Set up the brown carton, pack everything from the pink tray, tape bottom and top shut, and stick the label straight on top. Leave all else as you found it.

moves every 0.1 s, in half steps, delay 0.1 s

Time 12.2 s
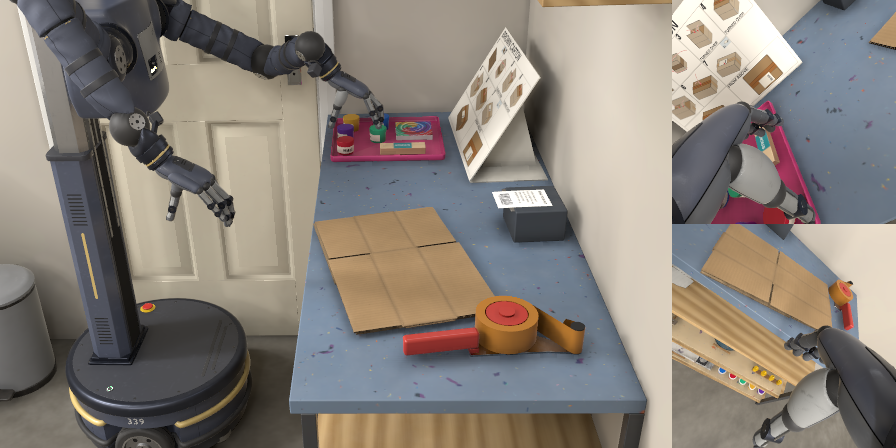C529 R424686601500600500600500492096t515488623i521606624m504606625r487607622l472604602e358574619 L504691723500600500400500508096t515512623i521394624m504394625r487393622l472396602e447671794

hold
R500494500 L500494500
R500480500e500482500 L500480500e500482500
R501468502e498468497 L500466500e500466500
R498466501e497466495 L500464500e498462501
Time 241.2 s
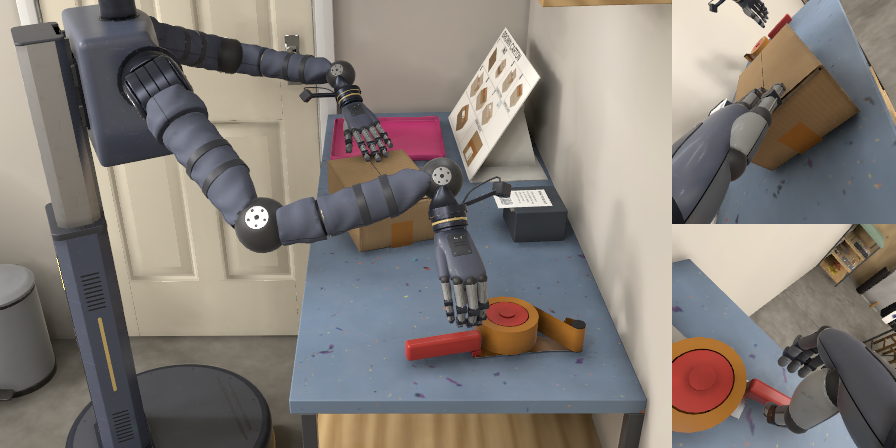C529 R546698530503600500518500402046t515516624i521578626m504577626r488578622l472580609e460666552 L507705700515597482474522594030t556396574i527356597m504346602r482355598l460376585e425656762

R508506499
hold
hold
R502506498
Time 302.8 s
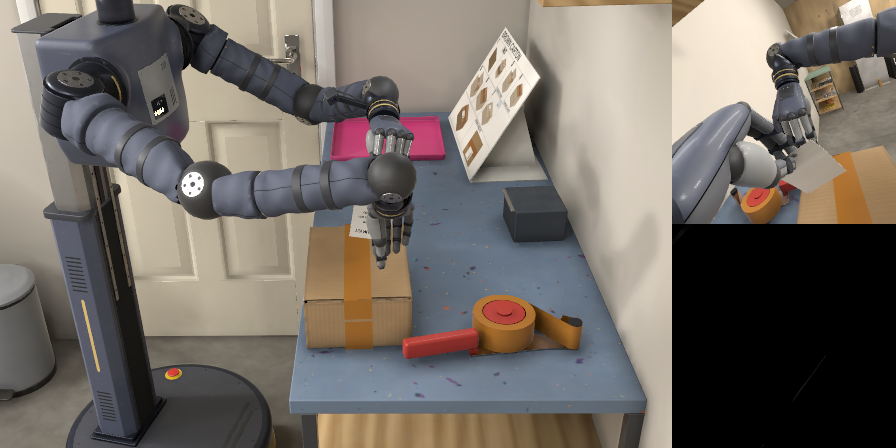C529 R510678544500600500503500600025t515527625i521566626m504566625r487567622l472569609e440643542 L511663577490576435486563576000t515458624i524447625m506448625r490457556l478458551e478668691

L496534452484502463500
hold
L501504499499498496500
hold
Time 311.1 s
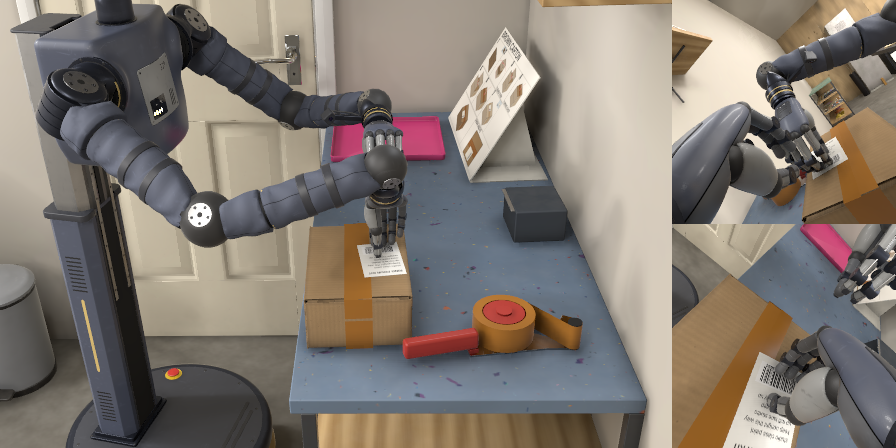C529 R510692576500600492504507600025t515527625i521565625m504567625r487567622l472569609e438661550 L512672607502572431498569572014t515468624i524439625m506438625r490460566l479461560e468678717

hold
R499496496i500505502m500500501
R497474494i500506502
R495450486i500503501m500499500
R485434473i500497499e498468472
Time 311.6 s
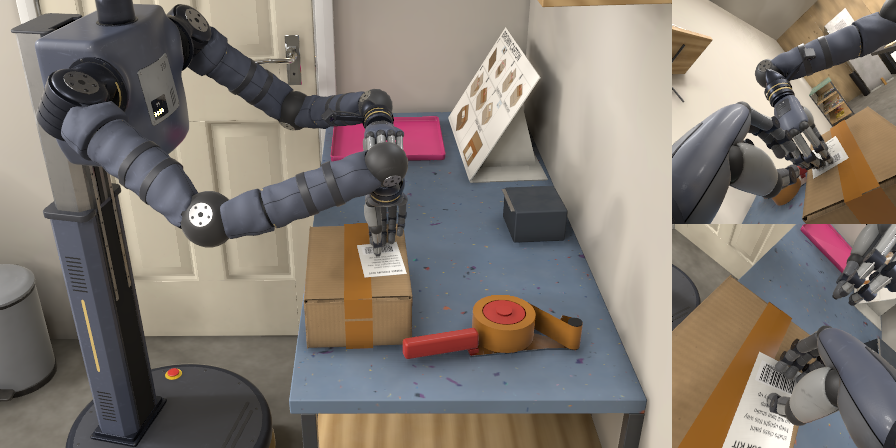C529 R510690575500600492504508600027t515527625i521570627m504568626r487567622l472569609e438660550 L512672607502572431498569572014t515468624i524439625m506438625r490460566l479461560e468678717

R473432454e484454447
R466436434i500496499e471444431
R463440425e466444434
R463440425e465442439
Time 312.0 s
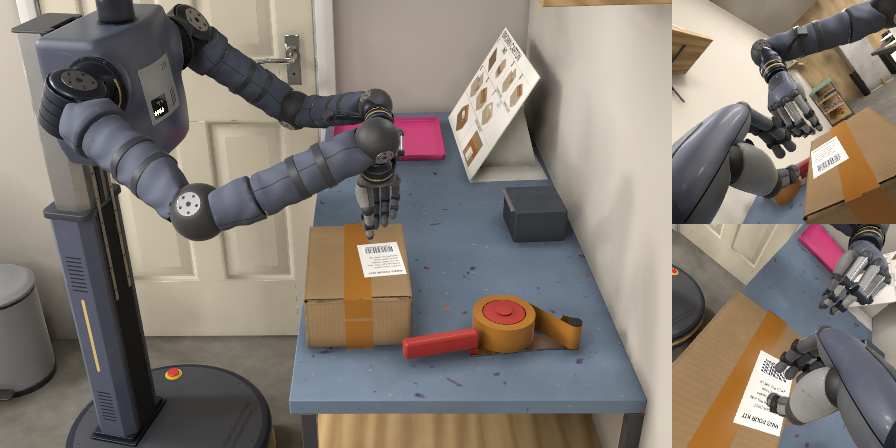C529 R504674564500600491504509600025t515527625i521567626m504567626r487567622l472569609e433649536 L512672607502572431498569572014t515468624i524439625m506438625r490460566l479461560e468678717

R462438429e461438443
R463442434e469444455
R477464458e481468477
Re493488493
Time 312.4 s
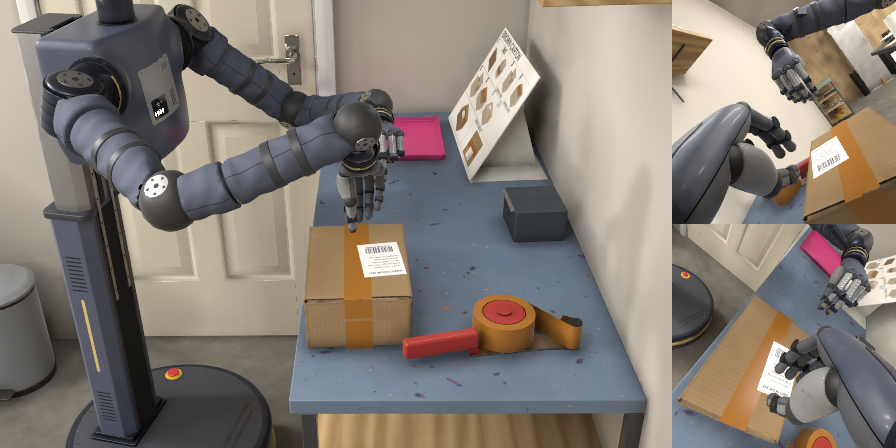C529 R497663550500600491504509600025t515527625i521566626m504567626r487567622l472569609e427639528 L512672607502572431498569572014t515468624i524439625m506438625r490460566l479461560e468678717

R501500499
R501500501 L501502501
hold
hold
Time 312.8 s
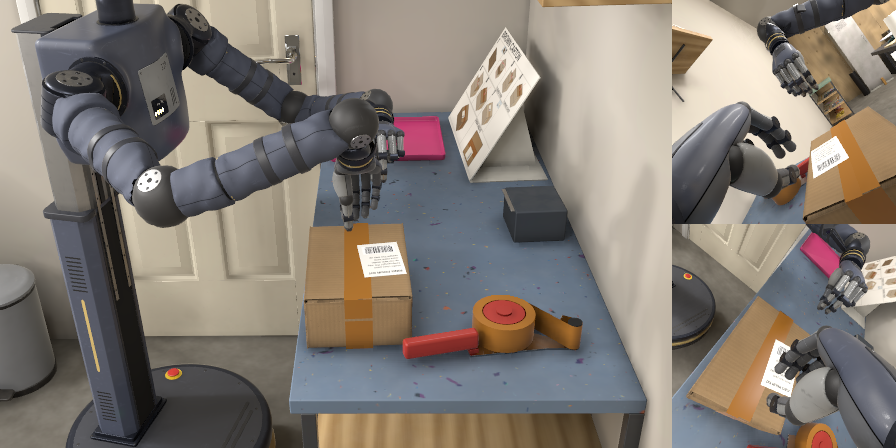C529 R497662548500600491504509600025t515527625i521566626m504567626r487567622l472569609e426638527 L512672607502572431498569572014t515468624i524439625m506438625r490460566l479461560e468678717

hold
hold
hold
hold
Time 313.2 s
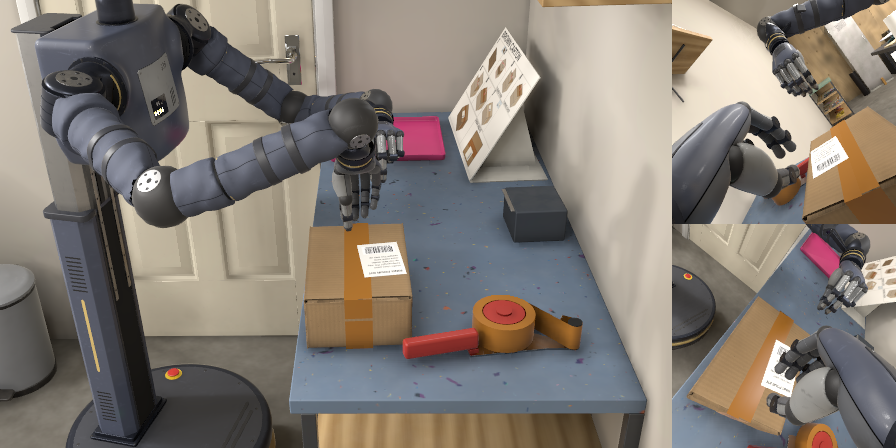C529 R496662548500600491504509600025t515527625i521566626m504567626r487567622l472569609e426638527 L512672607502572431498569572014t515468624i524439625m506438625r490460566l479461560e468678717

hold
hold
hold
hold
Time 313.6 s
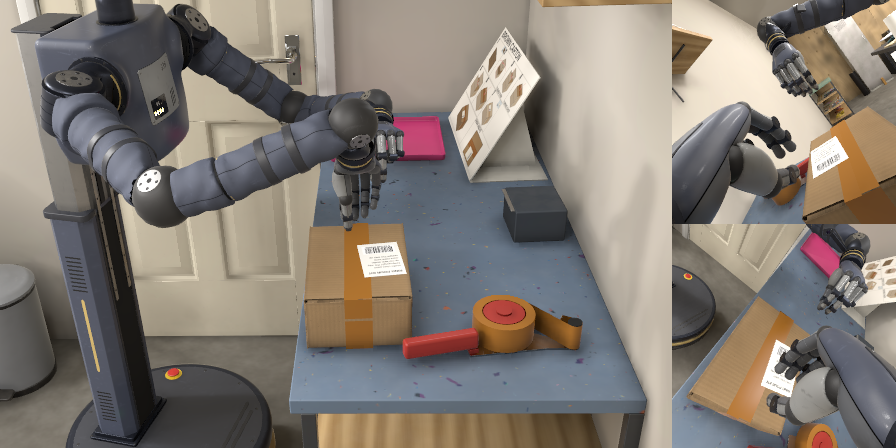C529 R496662548500600491504509600025t515527625i521566626m504567626r487567622l472569609e426638527 L512672607502572431498569572014t515468624i524439625m506438625r490460566l479461560e468678717

hold
hold
hold
hold
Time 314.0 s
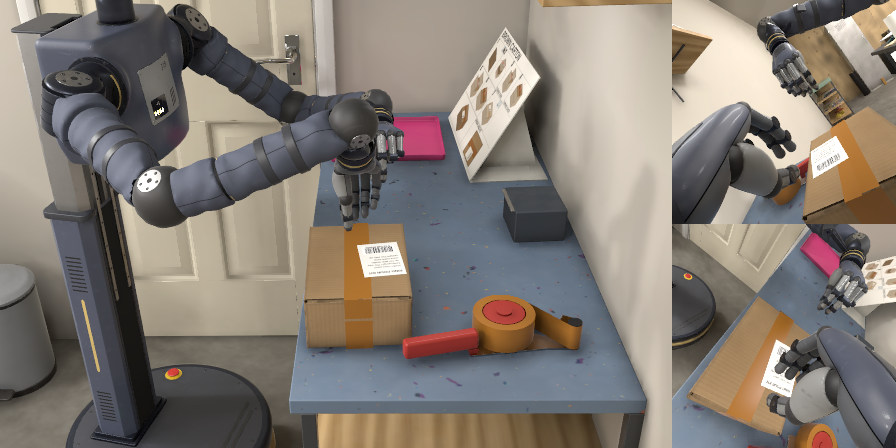C529 R496662548500600491504509600025t515527625i521566626m504567626r487567622l472569609e426638527 L512672607502572431498569572014t515468624i524439625m506438625r490460566l479461560e468678717

done
